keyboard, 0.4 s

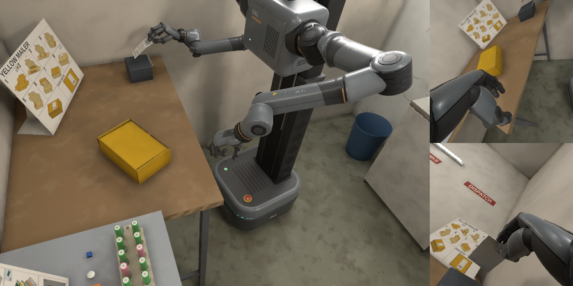R -260 764 1384, -87 35 -36, -32 -94 -12, 0, tips 17 42 122, 24 53 124, 6 52 124, -13 42 57. L 76 804 718, 6 100 -2, 94 -6 -34, 45, tips 17 -16 123, 26 -77 124, 6 -77 124, -13 -40 66. Base. Camera 1743, 4 72 69, 100 -5 0

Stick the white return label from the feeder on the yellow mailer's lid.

R> a1 r1 s1 L> x1
